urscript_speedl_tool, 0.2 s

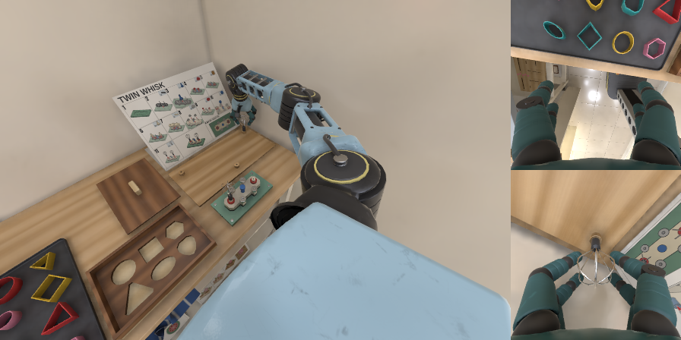R -51 488 708, 5 97 24, -99 0 17, 37, tips 18 -26 131, 19 27 131, -19 27 131, -19 -27 131. L -430 400 -226, 0 100 0, 56 0 83, 112, tips 19 66 131, 19 -66 131, -19 -66 131, -19 66 131. Base. Head -56 51. Camera 563, 0 77 63, 100 0 0

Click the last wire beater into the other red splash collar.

speedl(in_tool([0.013, 0.001, 0.057, 0.00, 0.00, 0.00]), a=5) # right
rq_move(207) # right
set_thumb([0.000, 0.033, -0.005]) # right
set_index([0.000, -0.045, -0.007]) # right
set_middle([0.000, -0.046, -0.008]) # right
set_ring([0.000, 0.046, -0.008]) # right
speedl(in_tool([0.000, 0.000, 0.000, 0.00, 0.00, 0.00]), a=5) # left
rq_move(0) # left
set_thumb([0.000, 0.000, 0.000]) # left
set_index([0.000, 0.000, 0.000]) # left
set_middle([0.000, 0.000, 0.000]) # left
set_ring([0.000, 0.000, 0.000]) # left
set_base([0.000, 0.000, 0.00])
set_head([0.00, 0.00])
